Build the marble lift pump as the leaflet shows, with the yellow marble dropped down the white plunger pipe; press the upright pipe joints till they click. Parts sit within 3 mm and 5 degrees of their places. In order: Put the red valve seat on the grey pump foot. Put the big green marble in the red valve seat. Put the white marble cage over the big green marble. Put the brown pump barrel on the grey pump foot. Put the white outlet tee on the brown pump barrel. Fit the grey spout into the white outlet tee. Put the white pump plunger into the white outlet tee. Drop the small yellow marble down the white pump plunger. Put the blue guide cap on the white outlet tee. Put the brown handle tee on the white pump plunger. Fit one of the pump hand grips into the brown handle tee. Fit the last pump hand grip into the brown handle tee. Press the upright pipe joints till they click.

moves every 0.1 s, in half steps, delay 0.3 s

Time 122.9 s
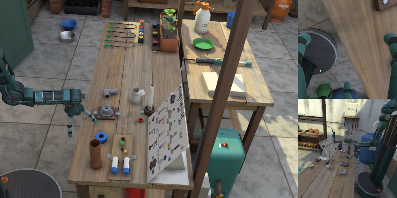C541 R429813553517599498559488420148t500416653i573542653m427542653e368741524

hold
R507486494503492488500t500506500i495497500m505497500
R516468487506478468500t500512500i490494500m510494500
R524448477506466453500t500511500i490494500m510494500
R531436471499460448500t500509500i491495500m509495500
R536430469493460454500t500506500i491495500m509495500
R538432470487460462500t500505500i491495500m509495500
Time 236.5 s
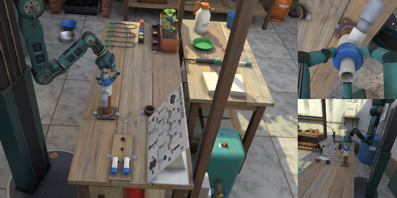C541 R463758580502600501400502501051t500468650i530517650m470517650e394732552

R502526501
R500518500t500529487i463478479m537478479
R500512500t500510497i485492496m514492496
R503506499t500499500i500500501m500500501
R500502500t500499500
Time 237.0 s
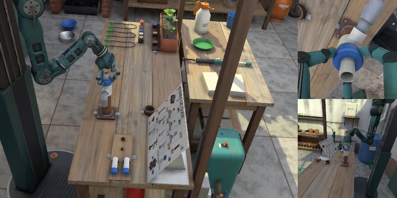C541 R463758580502600501400502501051t500468650i530517650m470517650e394732552

R500500500t500499500i501500500m499500500
Rt500498500
Rt500495501i503502500m497502500
Rt500493501i504503500m496502500
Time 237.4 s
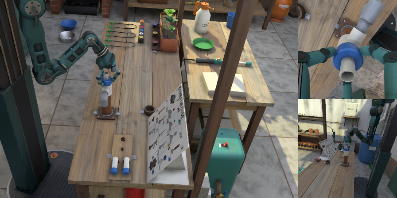C541 R463757580500600500400500501055t500466650i532518651m468518651e395732553

Ri505503501m495503501
Rt500497501i503502501m497502501
hold
R500496500
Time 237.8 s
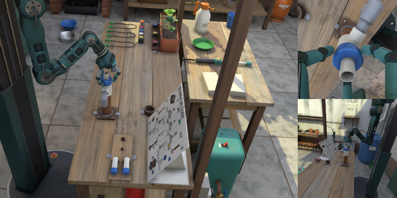C541 R463757580500600500400500501062t500461651i534520651m466520651e395732553

R501476498t500499500
R503452497t500501500i499500500m501500500
R509436495501506498500t500500501
R518430488505514493500
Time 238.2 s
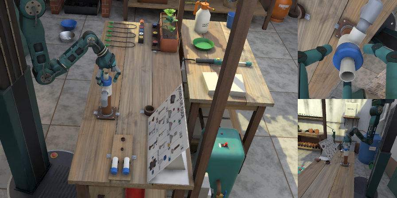C541 R463757580500600500400500501069t500458652i537521652m463522652e395732553

R535428473510528487500
R550430455513544479500t500500499
R564434437516556472500t500500499
R568438422515562467500
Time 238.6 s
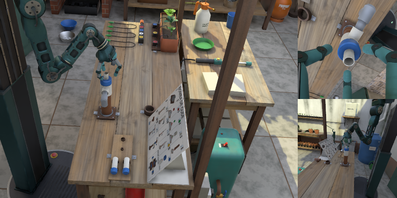C541 R465745578503600502400503506068t500458653i537521652m463521652e402731556

R564442409514566465500
R555448399512566466500
R544454390509566467500
R532462383509566471500
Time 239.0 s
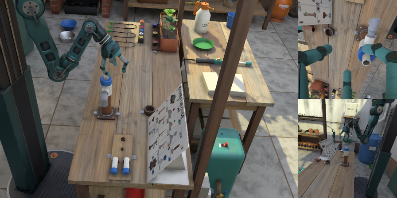C541 R478731566523597508411518543068t500458652i537521652m463521652e410730557

R519472376510566476500
R510480373509566478500
R499488373506566481500
R492496374504564484500
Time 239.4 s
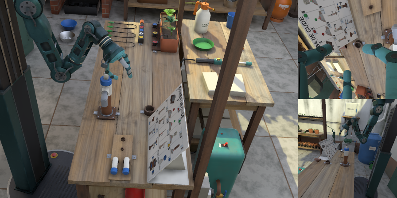C541 R488720544547588499447529580068t500458652i537521652m463521652e415729554

R487500383501556486500
R486502395499550487500
R486502421497538490500
R490504449498526495500
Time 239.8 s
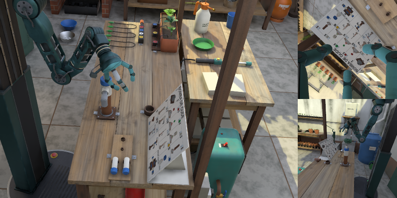C541 R489717516554582480493528596068t500458652i537521652m463521652e418728549

R495502474499514497500
hold
hold
hold
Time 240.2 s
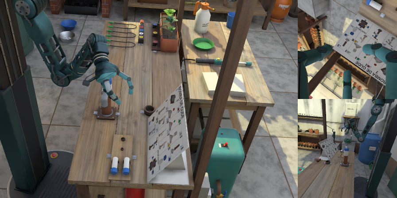C541 R486717499552578465522527593068t500458652i537521652m463521652e419728546

hold
hold
B498500506
B495500517
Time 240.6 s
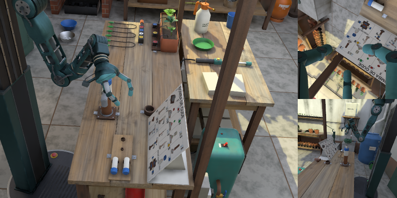C541 R486717497552577463525528593068t500458652i537521652m463521652e419728546

B492500529
B488500539
B485499549
R499498504 B482499557
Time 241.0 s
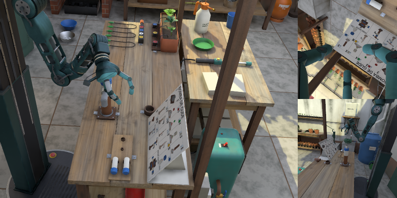C541 R487718502553577465521527594068t500458652i537521652m463521652e418728547

B481499564
B479499569
R498500499500498500500 B478499575
B477498578
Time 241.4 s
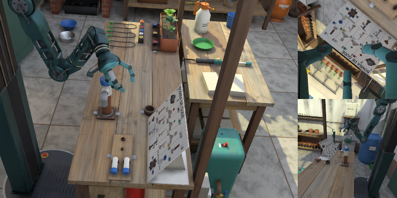C541 R488717522558577474506528596068t500458652i537521652m463521652e414728555

R498500499 B478498578
B478498575
B479499569
B481499565
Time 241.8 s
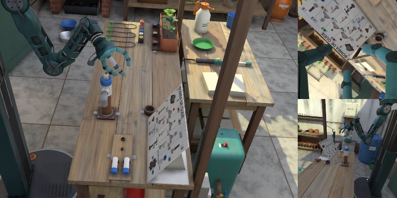C541 R483717551562577488483528595068t500458652i537521652m463521652e404728565

B484499558
B486499551
B489499540
B493499528
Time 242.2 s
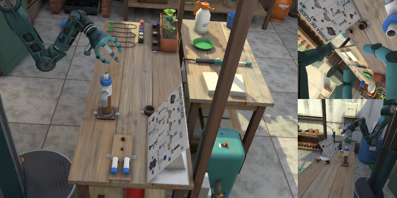C541 R473717574564577501465528589068t500458652i537521652m463521652e392728572

R503500499 B496500516
R503502497500502500500 B501500507
B510500503
B521500504
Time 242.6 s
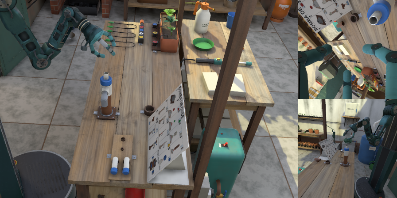C541 R467717585563577508456528585068t500458652i537521652m463521652e385728576

B532500508
B543500510
B552501510
R507502503 B559501509
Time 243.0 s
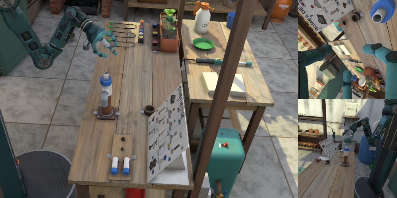C541 R471717586564577507457528586068t500458652i537521652m463521652e389728577

B564501508
B567501506
B568501506
B568502505
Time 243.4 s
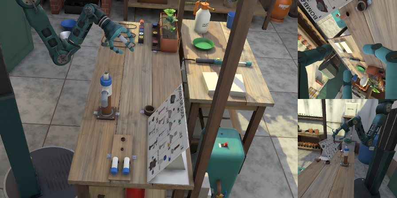C541 R492717598563577508456528585068t500458652i537521652m463521652e407728587

B565502505
B560501503
B553501500
B545501501
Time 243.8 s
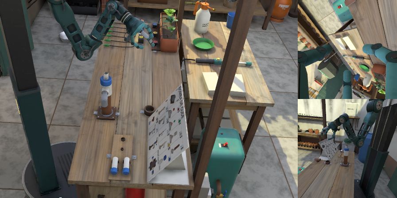C541 R517717612563577509455528585068t500458652i537521652m463521652e432728600

B535501501
B524501499
B512501498
hold
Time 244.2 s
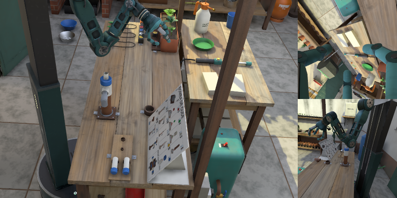C541 R536718624563577509454528584068t500458652i537521652m463521652e452728611

hold
hold
hold
hold
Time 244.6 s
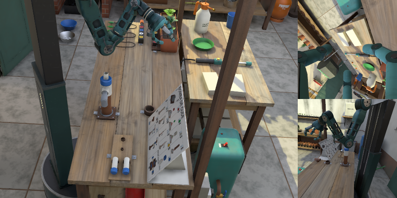C541 R540718625563577509454528584068t500458652i537521652m463521652e458728614

hold
hold
hold
B500500500
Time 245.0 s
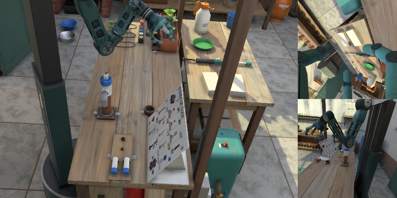C541 R540717625563577509454528584068t500458652i537521652m463521652e458728614

R498502499
R502510501e500510500
R502520501e502520501
R502528501e502530501
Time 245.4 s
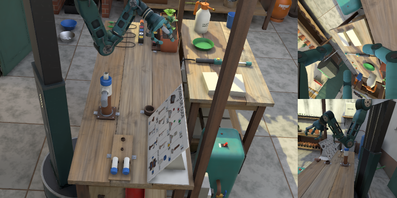C541 R540717625563577509454528584068t500458652i537521652m463521652e458728614

R500536500e500536500
R498544499e496542499
R498552499e493546497
R500550500e494546498
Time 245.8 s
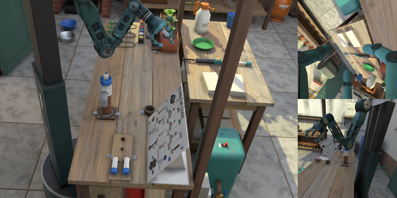C541 R540722625563577509454528584068t500458652i537521652m463521652e458732614

R502548501e498544499
R500544500e500544500
R500544500e500544500
R500544500e500544500
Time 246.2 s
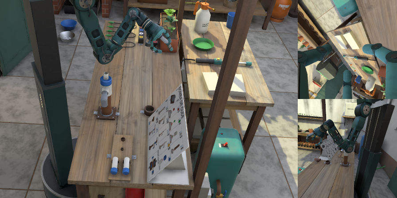C541 R540733625563577509454528584068t500458652i537521652m463521652e457741613

R500542500e502542501
R500542500e500542500
R500540500e500542500
R500540500e502542501
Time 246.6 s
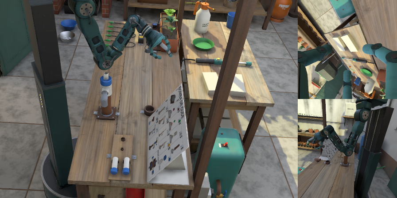C541 R540742625563577509454528584068t500458652i537521652m463521652e457750613

R500542500e500542500
R500542500e500542500
R498544499e498542499
R498540499e500542500
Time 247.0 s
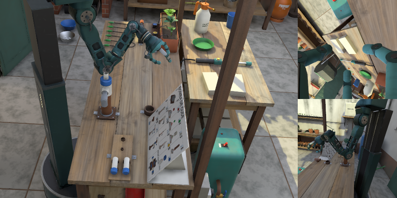C541 R540751625563577509454528584068t500458652i537521652m463521652e457759613

R500542500e500542500
R502542501e500542500
R500540500e502542501
R500540500e502542501
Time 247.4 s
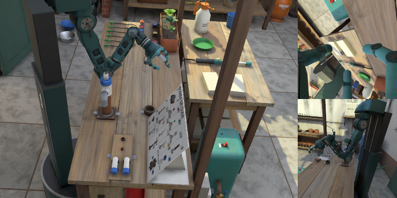C541 R540760625563577509454528584068t500458652i537521652m463521652e456768613

R500542500e500542500
R500540500e500542500
R500540500e500542500
R500542500e500542500
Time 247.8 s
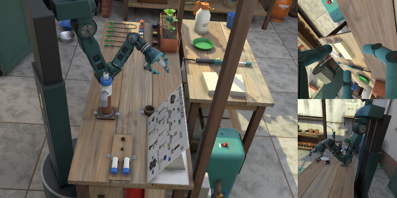C541 R540768625563577509454528584068t500458652i537521652m463521652e457777613

R500542500e500542500
R500536500e506540502
R500526500e510536506
R500516500e507524505
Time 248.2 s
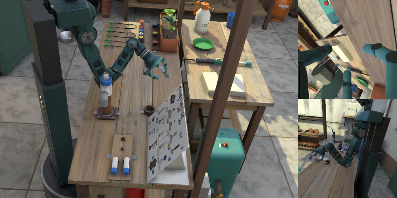C541 R540777625563577509454528584068t500458652i537521652m463521652e457785613

R500508500e502510501
R500502500
hold
hold
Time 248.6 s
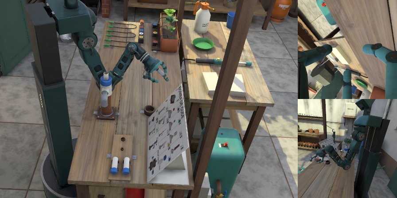C541 R540782625563577509454528584068t500458652i537521652m463521652e458793614

hold
R525512471502520505500
R552522441502542512500
R567532423496554522500
R569534424488556530500
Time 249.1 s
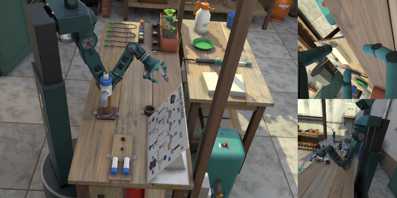C541 R540782625563577508455528585068t500458652i537521652m463521652e458793614

R558530437479554537500
R544524449473548541500
R533522460470538542500
R527520464472532543500
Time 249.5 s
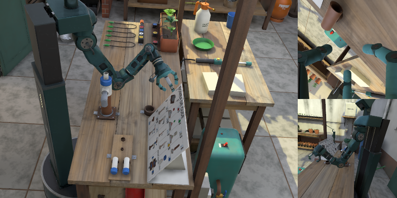C541 R553789608547586482486527595068t500458652i537521652m463521652e473787616

R519518469476524538500
R512516477483514527500
R503514486490506515500
R500508494495502507500
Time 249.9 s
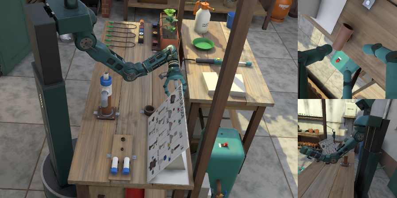C541 R559793599511589456500544590068t500458652i537521652m463521652e491773620

hold
R500500500
hold
R499506497
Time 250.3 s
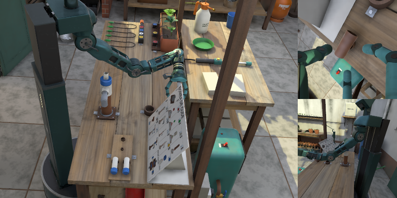C541 R560795596500586449500551586068t500458652i537521652m463521652e498766621

R497520490
R497534481501498498500
R498542478
R499544476
R500542478
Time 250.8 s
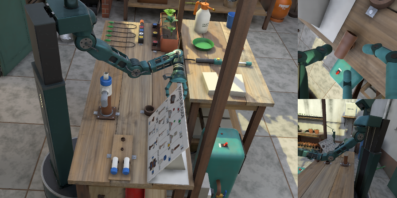C541 R560797595500586450499550586068t500458652i537521652m463521652e497767620

R499534480t500504500i496498500m504498500
R499522487t500510500i491495500m509495500
R500512494t500511500i490494500m510494500
R501506498t500511500i490494500m510494500
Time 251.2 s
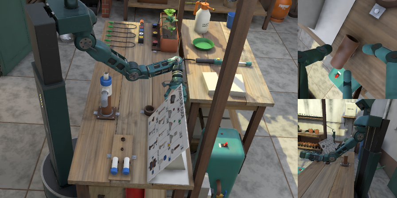C541 R559806591501587450499550587068t500458652i537521652m463521652e495770617

Rt500511500i490494500m510494500
Rt500499500i490494500m510494500
Rt500512495i485491493m515491493
Rt500529486i468482478m532482478
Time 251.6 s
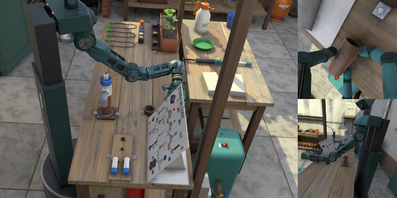C541 R559809589501587450499550587046t500469652i527516652m473516652e495771616

Rt500543474i459476461m542476461
Rt500543474i462478465m538478465
Rt500544473i461478465m538478465
hold
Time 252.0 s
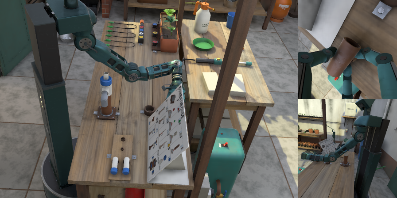C541 R559809589501587450499550587032t500469653i518510650m482510650e495771616

hold
R497480507506496491500
R491462518512492481500
R482454529520484471500
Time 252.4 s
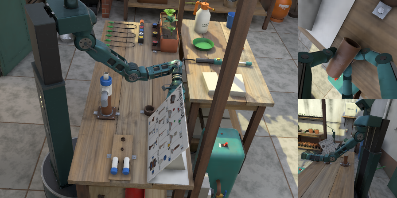C541 R559809589501587450499550587030t500470652i517510649m483510649e495771616

R476454538523478464500
R471450545526472461500
R464440557528464462500
R460432568528456462500
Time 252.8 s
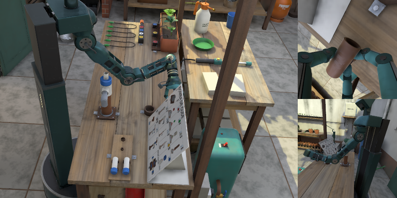C541 R558802594519590460498541591030t500470652i517510649m483510649e488777616

R454424578525452465500
R451422586518450471500
R451422590508452480500
R454424594501454487500
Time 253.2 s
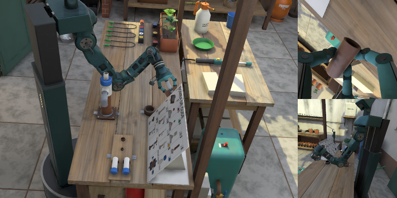C541 R551789607550585488481524595030t500470652i517510649m483510649e473787614

R456424594494456493500
R454426594489458496500
R453428595485458494500
R451430595485458494500
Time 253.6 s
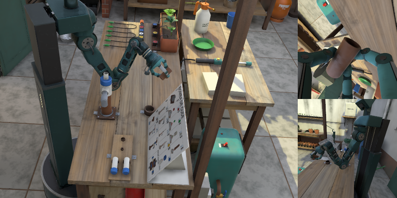C541 R541773627561578512453524585030t500470652i517510649m483510649e467789617

R454434587483460493500
R459442576484464491500
R468456558487474495500
R478470539493484497500
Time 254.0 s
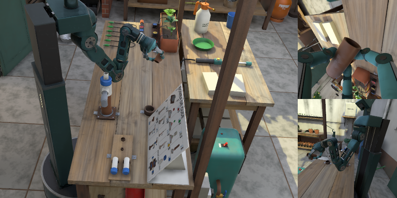C541 R531758647560577522431535564030t500470652i517510649m483510649e470784631

R488484519496492499500
hold
hold
hold
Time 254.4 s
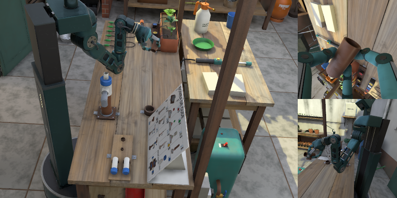C541 R524750658559577525424543548030t500470652i517510649m483510649e470778642

B497500502
B489500508
B477500517
B464499526
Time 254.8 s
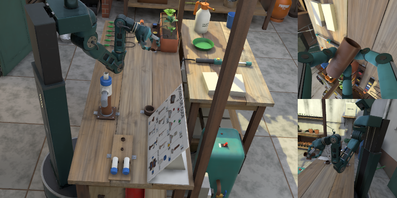C541 R524750658559577525423543548030t500470652i517510649m483510649e469778643

B453498535
R492496499 B445498540
B438498543
R500498500500498500500 B434497546
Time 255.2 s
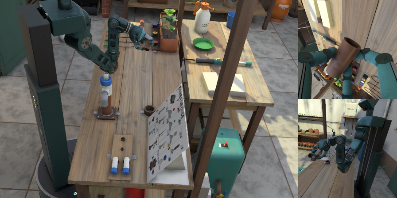C541 R511750659557577528421542544030t500470652i517510649m483510649e460778641

R499498497 B433497549
B434497547
B438497543
Rt500544473i462477466m538477466 B444498539
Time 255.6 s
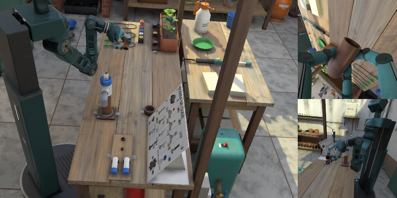C541 R479750657552577536415543532030t500470652i517510649m483510649e432778633

B452498532
R506502502 B462499526
B474499519
R506502502 B487499509
